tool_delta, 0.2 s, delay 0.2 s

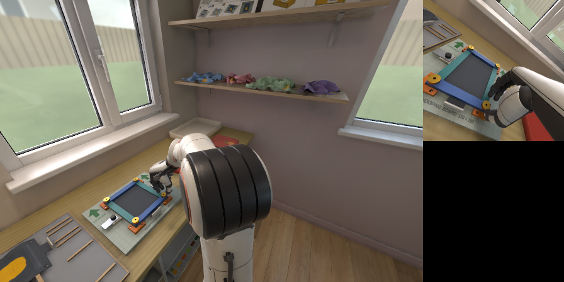R -230 587 568, 1 100 -1, -81 1 58, 35, tips 22 36 177, 34 92 178, 9 92 178, -14 58 91, -30 55 83. Base. Camera 1452, 0 49 87, 100 0 0

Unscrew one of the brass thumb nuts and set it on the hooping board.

R511526500499500500492t499509499i500500500m500500500r500499502l500501501 B500500500
